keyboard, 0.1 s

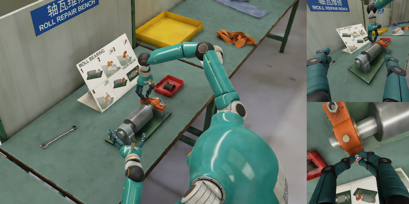R -28 1149 1413, 0 100 1, -81 0 -59, 6, tips 0 -14 144, 12 10 146, -12 8 145. L -95 1063 1034, -18 7 98, 96 23 16, 126, tips 0 75 145, 12 -74 147, -12 -74 147. Base. Camera 1258, 1 65 76, 100 -2 0

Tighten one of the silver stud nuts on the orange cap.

R> e1 x6
